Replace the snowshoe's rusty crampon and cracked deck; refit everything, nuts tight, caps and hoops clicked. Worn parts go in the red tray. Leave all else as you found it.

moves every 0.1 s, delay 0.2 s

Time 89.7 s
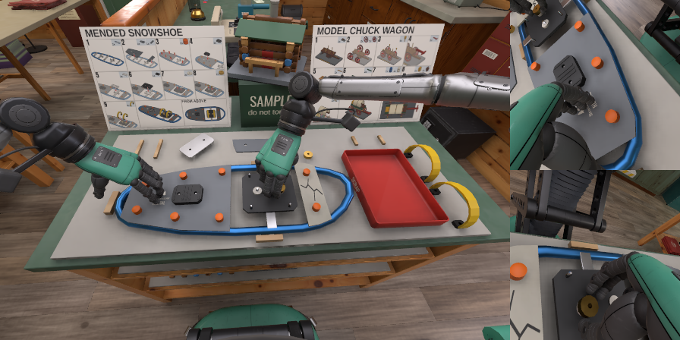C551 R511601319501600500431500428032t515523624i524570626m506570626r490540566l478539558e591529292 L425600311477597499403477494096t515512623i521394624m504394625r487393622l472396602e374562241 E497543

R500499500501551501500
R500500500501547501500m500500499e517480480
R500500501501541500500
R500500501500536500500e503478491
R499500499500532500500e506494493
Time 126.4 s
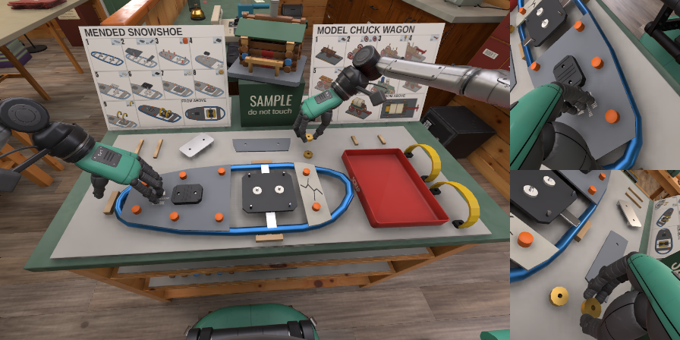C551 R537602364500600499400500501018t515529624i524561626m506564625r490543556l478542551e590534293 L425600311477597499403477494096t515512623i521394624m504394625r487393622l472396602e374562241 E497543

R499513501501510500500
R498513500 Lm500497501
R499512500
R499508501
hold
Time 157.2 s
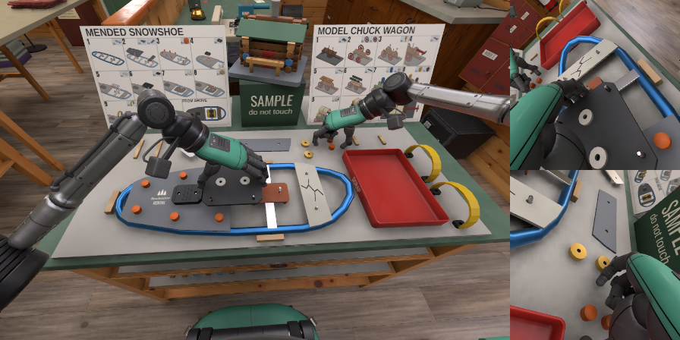C551 R555610364497600501402497520045t511505617i515586621m506543574r490540566l479539560e600538286 L479596316501600500400501494096t516523617i520381616m504382619r488381614l472390598e398579264 E497543

R506513498499499497500t503499500i502487501 L454503499i500505502r500502501
R506505498499500497500 L466508499
R506495498498502496500t501501502e503490498 L480513500
R505484499t500502502i502490500e504486496 L493515501
R500474499t500502502i501501500e504485496 L498514500
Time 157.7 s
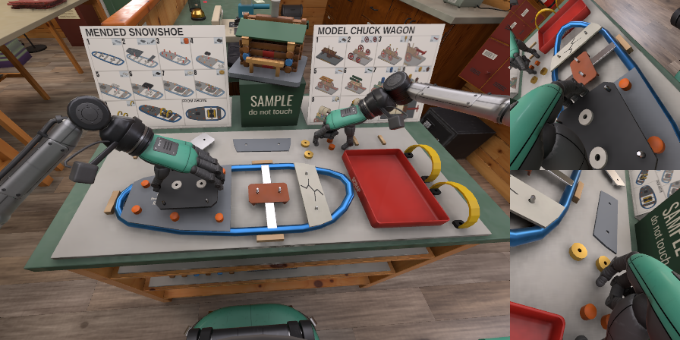C551 R555610363498600500402498518043t515503617i515580622m506543574r490540566l479539560e601537285 L457598315501600500400501494096t516523617i521381616m504382619r487381614l472390598e386575252 E497543

R492470487500497499500t499502501i499510500e509485491 L499509499
R484472472500493500500i498512500e514484485 L499504499t498487504i500504502
R479475462500492500500
R477480457500493500500i499504499
R475485454499493500500t499500500
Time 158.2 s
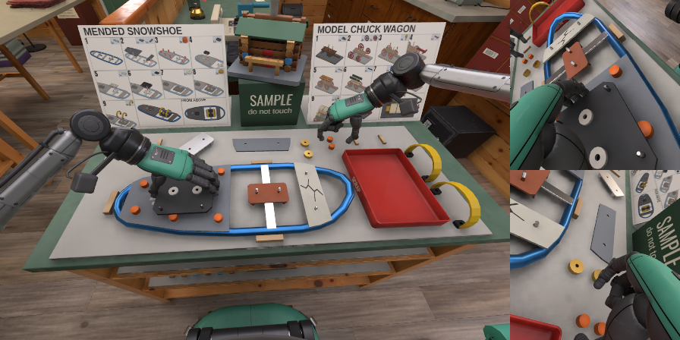C551 R552597356500600500401500514043t515506620i515585622m506543574r490540566l479539560e606529279 L456603315500600500400500494096t515522617i521381616m504381619r487381614l472390598e386576250 E497543

R474488453499494501500 Lm501507502r500503502
R473491452499494501500t501500500e512495482
R473494452499493501500t501500500
R477502458499492500500 Lt500487505r500505502
R482512467499492500500
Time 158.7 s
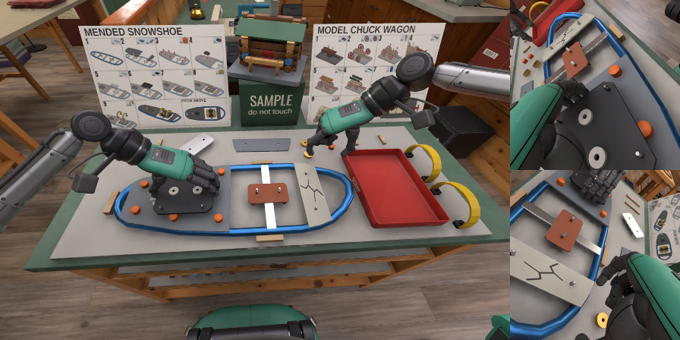C551 R539591332500600500400500503044t515506620i515587621m506543574r490540566l479539560e613527269 L456603315500600500400500494096t515522617i521381616m504381619r487381614l472390598e386576250 E497543

R489517480499494500500
R496517492
R500512498
hold
R500501500
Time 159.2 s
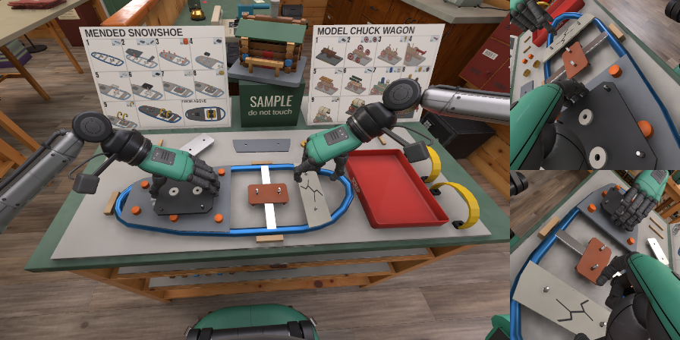C551 R532597320501600499400501493044t515506620i515587621m506543574r490540566l479539560e613529269 L456603315500600500400500494096t516523617i521381616m504382619r487382615l472390598e386576250 E497543

hold
hold
hold
R500499499
R499498498 Lt498486505i501503502
hold
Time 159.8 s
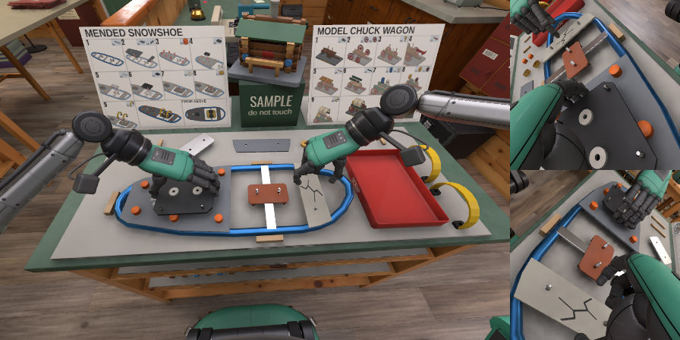C551 R532598320501600499400500493044t515506620i515587621m506543574r490540566l479539560e613529269 L456603315500600500400500494096t516523617i521381616m504382619r487382615l472390598e386576250 E497543

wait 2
Ri501502501m500500502
Rt501495502i502507503m499502514
Rt501489504i505510504m498513534
Rt498485503i506512503m499542546
Rt500487501i506510501m501554535
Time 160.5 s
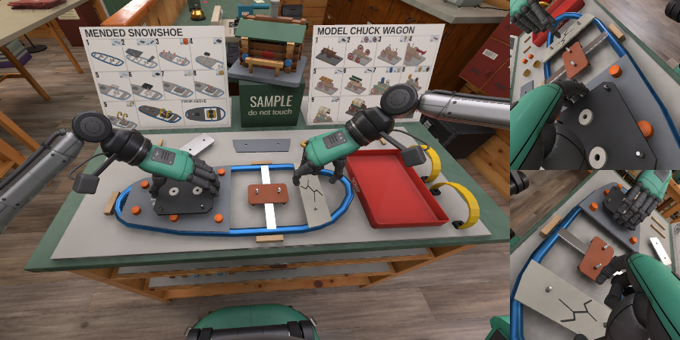C551 R532597320501600499400500493054t516501622i517594624m505545591r490540566l479539560e614529269 L456603315500600500400500494096t515523617i521381616m504382619r487382615l472390598e386576250 E497543

Ri504507499m502544516
Rt501497499m502527502
Lt499486505i499503501m500507502r501504502
hold
hold
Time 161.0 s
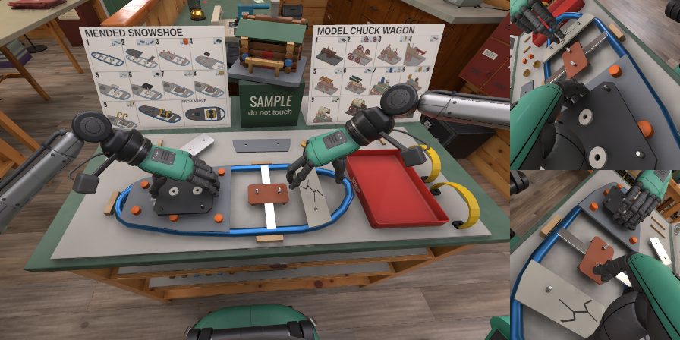C551 R532597320501600499400500493096t515488623i523602626m507605626r490540566l479539560e614529269 L456603315500600500400500494096t515523617i521381616m504382619r487381615l472390598e386576250 E497543

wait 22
Lt499485505i501503501m500508502r500504502
hold
hold
hold
hold
hold
hold
hold
hold
hold
hold
hold
hold
hold
hold
hold
R500502499t500502501i501502500m500499500 Lt497485505m501508502l500500501
R500510499501501501500t500512502i501496500m500494500 L500500500500499500500t499493503i500501501m500504501r500502501
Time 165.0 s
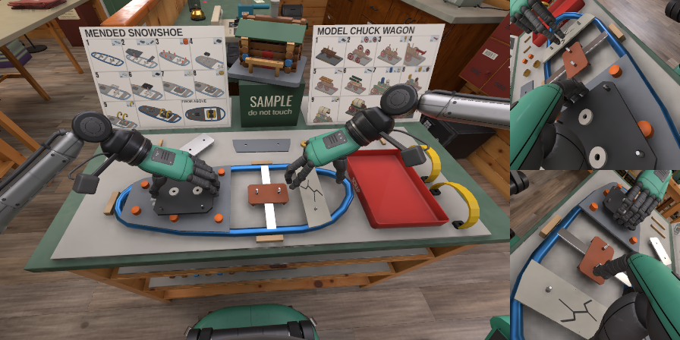C551 R532597320501600499400500493096t515488623i523602626m507607625r490540566l479539560e614529269 L456603315500600500400500494096t516522617i521381615m504381619r487381615l472390598e386576250 E497543

R501518498t500517502i500490500m500488500 L500500500500498500500t501500500i500499500m499500500r500499500l500501500
R501521499i500489500m500488500 Lt500501499i500499499m500499499r500499499l500498498
R500519500t500508500i500491500m500488500e498502504 L500500500500499500500t497501499i500499498m500498499r500498499
R500511500i500496500m500495500 L500500500500499500500t499503498i500498498m500498498r500498498
Ri500497500m500495500 L500498500500498500500t498503498i500497498m500498498r500498498l500496496
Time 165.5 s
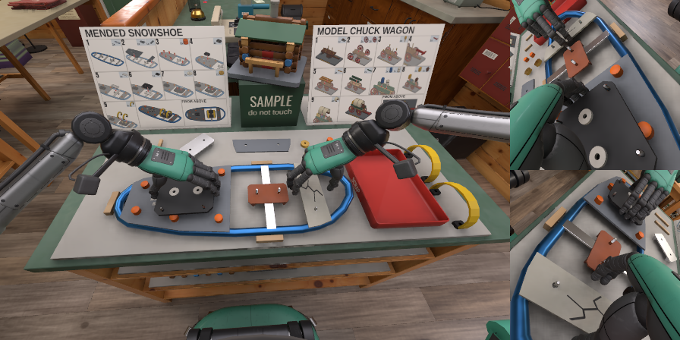C551 R532605319500600500400500494072t515505625i524590626m507593625r490540566l479539560e613531269 L456603315500600500400500492096t515524616i521379614m504379617r487379614l472391599e386576250 E497543

R500500499t500503500i500500499m500499500r500500499 L500488499500500500500t501503498i500498499
Rt500509500i500497500m500497500r500500498l500500498 L499478499i500501500m500499498r500498498l500495496
Rt500501500i500499500r499500500l500499500 L496471497500502500500t501502499i500502501r500499499l498490491
Rt500497500m500499500r500500501 L489471494500502500500i500501501l498492493
Ri500501500r500500501l500500501 L474478485l499496496
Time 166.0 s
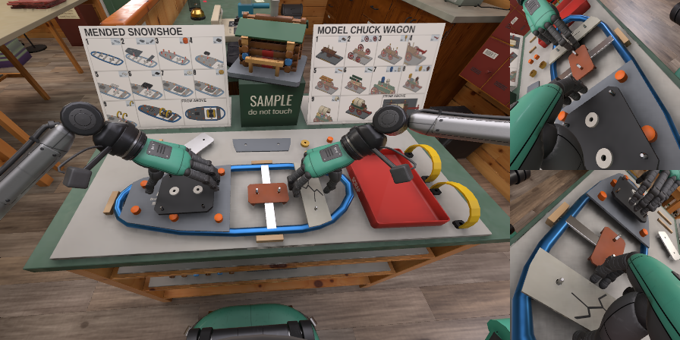C551 R532606319500600500400500494061t516511625i524587625m507587625r490540565l479539559e613531269 L455596314500600500400500492096t515527614i521378613m504377615r487377611l473386595e385574251 E497543

L458486477m500500501l500498498
L450490471l500499499e471472454
L450491470e475468451
R500499500 L453491472e485478454
L455491474e496496460
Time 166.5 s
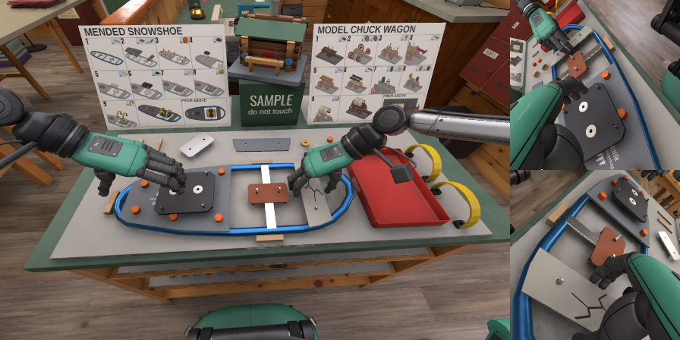C551 R532606319500600500400500494066t515506625i524587625m507587625r490540566l479539560e613531269 L435587303501600501400501493096t515528613i521378614m504377615r487377611l472382591e373561234 E497543

L454492473
L451491472
L449491471e511516472
L451492472e505502473
L467494480e500493481
